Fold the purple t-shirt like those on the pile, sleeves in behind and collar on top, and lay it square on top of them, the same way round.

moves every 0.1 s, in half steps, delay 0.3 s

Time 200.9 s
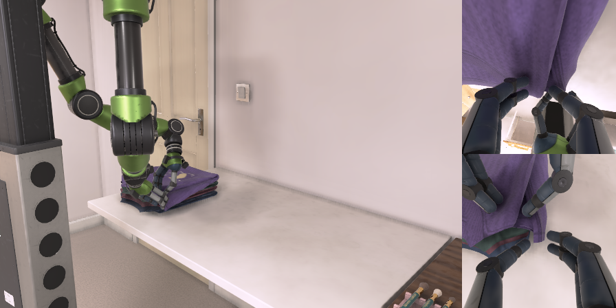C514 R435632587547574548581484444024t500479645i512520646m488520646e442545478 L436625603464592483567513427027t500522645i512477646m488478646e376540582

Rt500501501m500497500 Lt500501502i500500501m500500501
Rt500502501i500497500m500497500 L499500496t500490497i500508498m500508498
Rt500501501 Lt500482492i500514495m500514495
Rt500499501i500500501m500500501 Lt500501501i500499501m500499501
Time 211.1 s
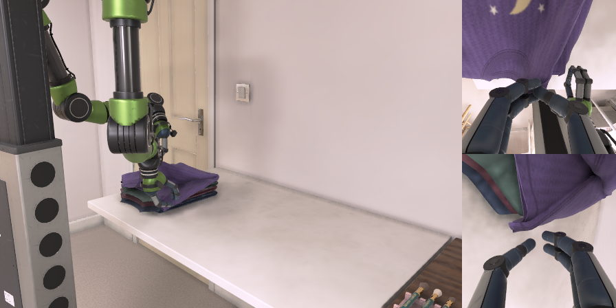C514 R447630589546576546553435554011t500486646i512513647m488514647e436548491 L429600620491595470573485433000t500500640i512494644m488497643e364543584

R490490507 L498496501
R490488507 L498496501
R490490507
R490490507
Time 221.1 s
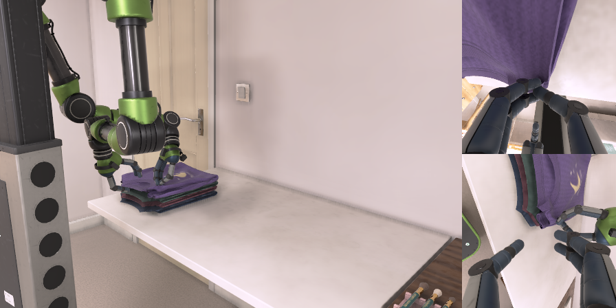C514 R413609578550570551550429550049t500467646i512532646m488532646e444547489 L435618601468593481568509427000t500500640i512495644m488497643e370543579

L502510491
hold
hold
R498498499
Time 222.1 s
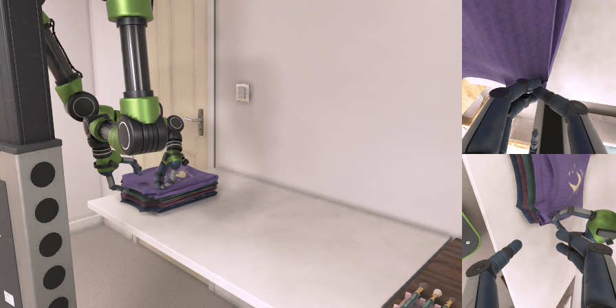C514 R414607576550570551550429550054t500464646i512535646m488535646e445547488 L436621599464592483567512427000t500500640i512495644m488497643e373542579

R498496492 L499498502t500515505i500491502m500489503
R498496492t500497500i500502500m500503500
R498496492i500502500 Lt500510502i500492501m500492501
R500496492t500497500i500503500m500503500
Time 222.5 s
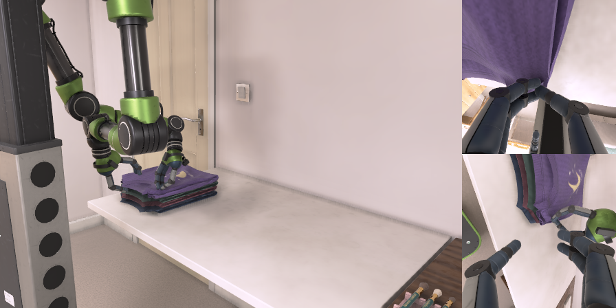C514 R413607576550570551550429550059t500462646i512538646m488537646e445547487 L436621600464592484567513427000t500505642i512493645m488493645e374542579

R500496492 L499498498t500505500i500495500m500495500
R500496492t500497500i500503500m500503500 L499496498t500504500i500496500m500496500
R500496492 Lt500504500i500496500m500495500
R500494492t500497500i500503500m500503500 L500496500t500504500i500496500m500496500
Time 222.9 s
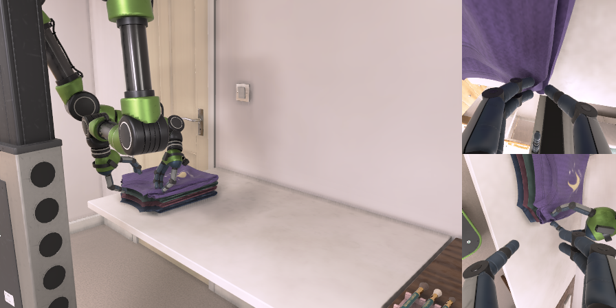C514 R413606574550570551550429550064t500459646i512540646m488540646e446547487 L436621600464592484567513427017t500518646i512484646m488484646e374542580

R499494490 L498496501t500503500i500496500m500496500
R499494490t500497500i500503500m500504500 L500494500t500503500i500496500m500497500
R500494492m500503500 L500492500
R500494492t500497500i500504500m500504500 L500488500t500502500m500498500
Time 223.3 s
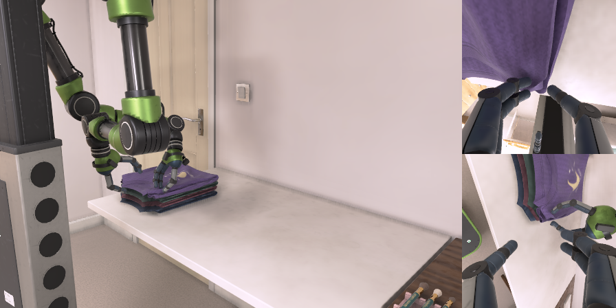C514 R413606573550570551550429550069t500456646i512542646m488542646e447547486 L436621600464592484567513427025t500522645i512480646m488479646e374542580

R500494492i500503500 L500484500502500499500
R501494489t500496500i500504500m500504500 L500478500504500499500t500502500i500499500m500498500
R501492489 L500474500506500498500t500501500
R503492489t500496500i500504500m500504500 L501470502505502496500t500502500i500498500m500498500
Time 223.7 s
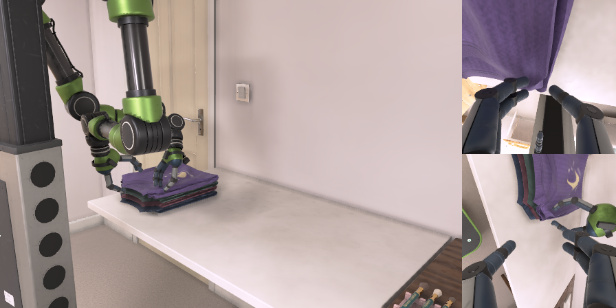C514 R414604572550570551550429550076t500453646i512546646m488546646e448546485 L437619600464592484567513427032t500525646i512476646m488476646e374542580

R502492487t500497500 L501468504505502496500
R504490486t500496500i500504500m500504500 L501468504505502496500t500503500i500497500m500498500
R504490486i500503500 L502468508506500498500t500502500m500498500
R504488486t500496500i500504500m500504500 L503466510508500498500t500504500i500496500m500496500
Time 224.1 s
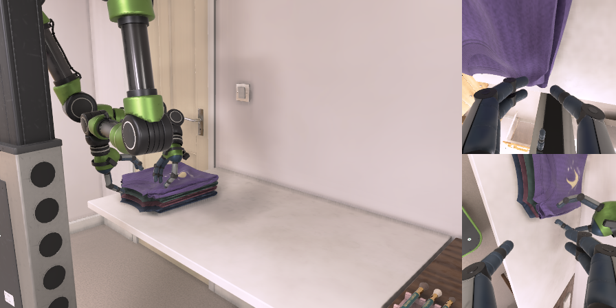C514 R414603570550570551550429550084t500449646i512550646m488550646e449546484 L437615601465593487567514427035t500527646i512475647m488474646e372542578

R506490484t500496500i500504500m500504500 L502464516508500498500
R506488484t500496500i500504500m500504500 L502460522510500497500t500504500i500496500m500496500
R506488484t500496500i500504500m500504500 L502458529512500497500t500504500i500496500m500496500
R506488486t500496500i500504500m500504500 L502456535512500497500i500496500m500496500
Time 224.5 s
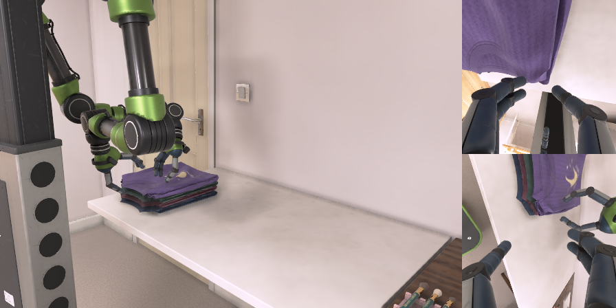C514 R415602568550570551550429550092t500445646i512554647m488554647e450546483 L438610602467594490567516427041t500530646i512471647m488471647e371543577

R506488486t500496500i500504500m500504500 L501456539512500497500t500505500i500495500m500495500
R506490486t500496500i500504500m500504500 L501456541512500497500
R506490486t500496500i500504500m500504500 L502456543513498496500t500506500i500494500m500494500
R505490488t500496500i500505500m500504500 L502456543513498496500t500503500i500496500m500496500
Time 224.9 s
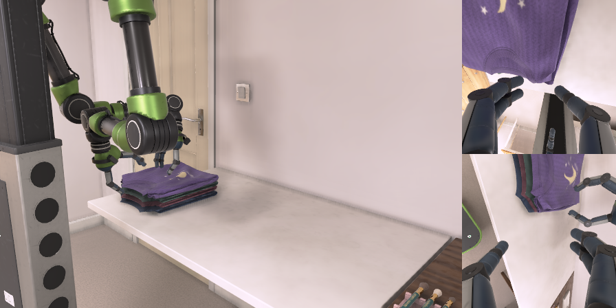C514 R416600566550570551550429550101t500440646i512558647m488558647e452545481 L438603607469595496567519428050t500534646i512467647m488467646e370543577

R505490488m500503500 L502460543513498496500t500506500i500493500m500493500
R506492490t500497500i500504500m500504500 L502462543512498497500t500504500i500496500m500496500
R506494490 L501466541510500497500t500507500i500493500m500493500
R504494493t500497500i500503500m500503500 L501468541510498497500t500504500i500496500m500496500
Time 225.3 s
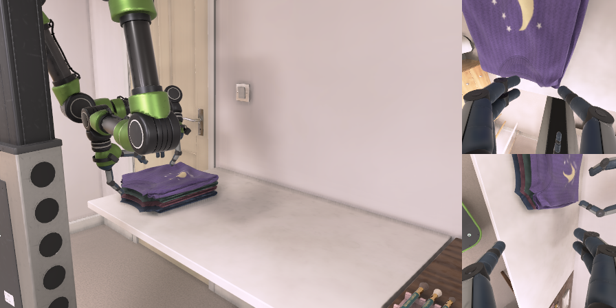C514 R417598564550570551550429550110t500436646i512562647m488562647e454544479 L439596614471596502568522430060t500539646i512462647m488462647e371543579

R502494493 L501470541510498497500t500507500i500493500m500493500
R502494493t500497500i500502500m500503500 L501470541510498497500t500504500i500496500m500496500
R502496493m500502500 L499472542510498497500t500506500i500493500m500494500
R503496495t500497500i500503500m500503500 L499474542510498497500i500496500
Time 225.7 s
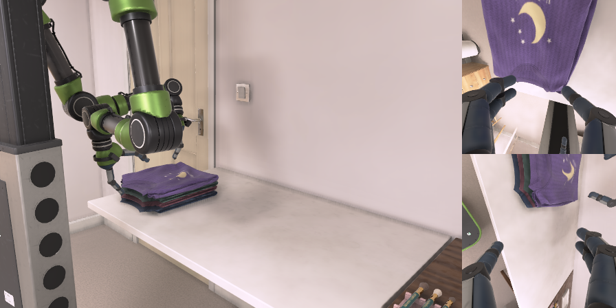C514 R419597562550570551550429550117t500433646i512567647m488567647e455543477 L440591622472596507569525432072t500545646i512456647m488456647e372542581

R503496495i500502500 L500474544510498497500t500506500i500494500m500493500
R503496495t500498500i500502500m500502500 L500474546510498497500m500496500
R503496495i500501500 L500474546510498497500t500506500i500494500m500494500
R503496495t500498500i500502500m500502500 L499476546510498497500
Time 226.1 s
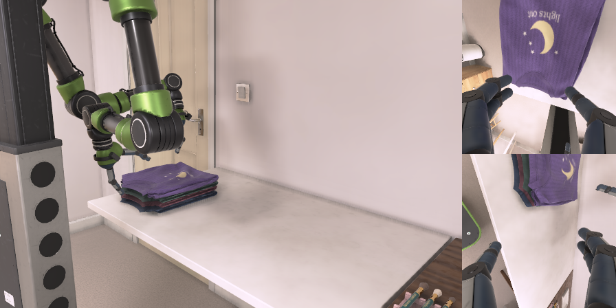C514 R419597561550570551550429550123t500429646i512569647m488570647e456543477 L440586629474596512570527434084t500551646i512450647m488450647e373541583

L499478548509498495500t500506500i500494500m500494500
R501498496t500498500i500502500m500502500 L499478548507498496500
R501498496 L500480550507498496500t500506500i500494500m500494500
L499482548508498498500m500495500
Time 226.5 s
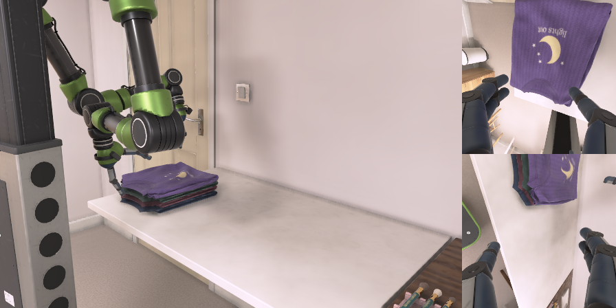C514 R420596561550570551550429550126t500427646i512572646m488573646e457543476 L441581638476595518572530437097t500558646i512444647m488444647e375540586

L499488534
hold
hold
hold
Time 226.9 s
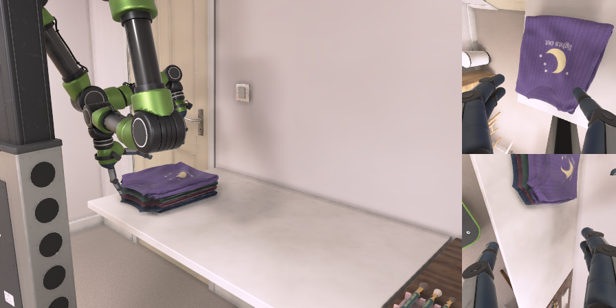C514 R420596560550570551550429550126t500425646i512574646m488574646e457542475 L441578647477595521573531439109t500564646i512438647m488437647e377538590

hold
hold
hold
hold
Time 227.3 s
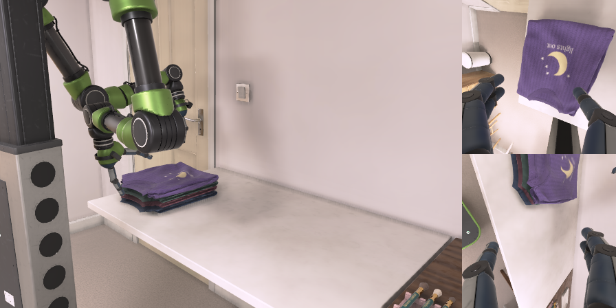C514 R421596560550570551550429550126t500425646i512574646m488574646e457542475 L441578648477595522573531439111t500564646i512437647m488436647e377537591

hold
hold
hold
hold
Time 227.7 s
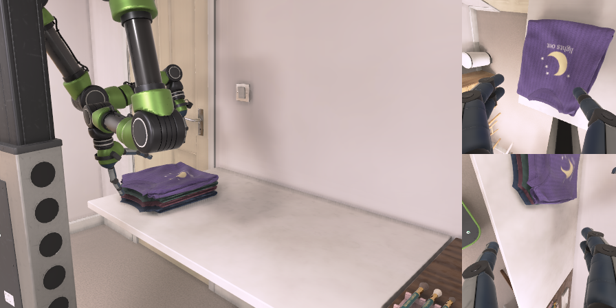C514 R421596560550570551550429550126t500425646i512574646m488574646e457542475 L441578648477595522573531439111t500564646i512437647m488436647e377537591

hold
hold
hold
hold
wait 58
done
